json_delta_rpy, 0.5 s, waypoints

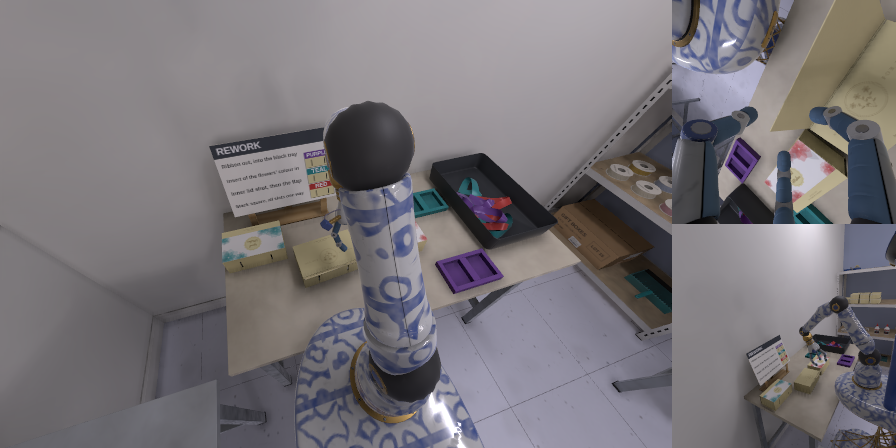R 368 -45 185, -44 -8 -89, 90 -2 -44, 67, tips 0 -42 147, 36 21 147, -36 21 147. Base. Camera 12 128 775, 60 -18 -78, -29 -96 0

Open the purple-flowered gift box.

{"arm": {"position": {"x": 35.7, "y": 91.4, "z": -19.3}, "rotation": {"roll": -15.6, "pitch": 0.9, "yaw": 36.1}, "grip": 0.56, "thumb": {"thumb_x": 0.0, "thumb_y": -6.2, "thumb_z": 0.0}, "index": {"index_x": 4.8, "index_y": 2.8, "index_z": -0.1}, "middle": {"middle_x": -6.0, "middle_y": 3.2, "middle_z": 0.0}}, "base": {"forward": 0.1, "left": 0.2, "turn_left": 0.0}}
